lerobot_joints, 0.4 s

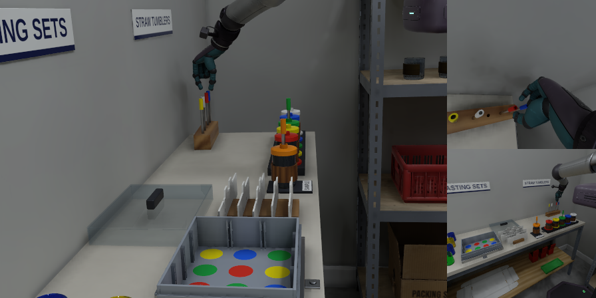R joints 4 98 -78 53 112 43 -38, 696 -357 172, 0 -1 -100, 85 -52 1, 15, tips 15 25 125, 15 68 125, 6 43 74, -10 41 66, -21 39 60. Torso joints 900. Base. Camera 373 1251 385, 16 -95 -25, -99 -16 -5
{"j1.pos": 3.9, "j2.pos": 97.9, "j3.pos": -77.8, "j4.pos": 52.8, "j5.pos": 111.8, "j6.pos": 43.4, "j7.pos": -38.4, "grip.pos": 16, "thumb_x.pos": 14.8, "thumb_y.pos": 25.5, "thumb_z.pos": 124.5, "index_x.pos": 15.3, "index_y.pos": 68.1, "index_z.pos": 125.2, "middle_x.pos": 6.5, "middle_y.pos": 43.2, "middle_z.pos": 73.7, "ring_x.pos": -10.2, "ring_y.pos": 40.6, "ring_z.pos": 65.6, "little_x.pos": -21.1, "little_y.pos": 39.0, "little_z.pos": 59.7, "t1.pos": 899.8, "forward.pos": 0.0, "left.pos": 0.0, "turn_left.pos": 0.0}

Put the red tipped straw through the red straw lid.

{"j1.pos": 5.1, "j2.pos": 99.9, "j3.pos": -76.1, "j4.pos": 50.6, "j5.pos": 112.7, "j6.pos": 41.2, "j7.pos": -39.0, "grip.pos": 8, "thumb_x.pos": 15.4, "thumb_y.pos": 29.3, "thumb_z.pos": 124.0, "index_x.pos": 15.8, "index_y.pos": 65.8, "index_z.pos": 124.7, "middle_x.pos": 6.5, "middle_y.pos": 43.1, "middle_z.pos": 73.7, "ring_x.pos": -10.2, "ring_y.pos": 40.5, "ring_z.pos": 65.7, "little_x.pos": -21.1, "little_y.pos": 39.0, "little_z.pos": 58.7, "t1.pos": 899.8, "forward.pos": 0.0, "left.pos": 0.1, "turn_left.pos": 0.0}
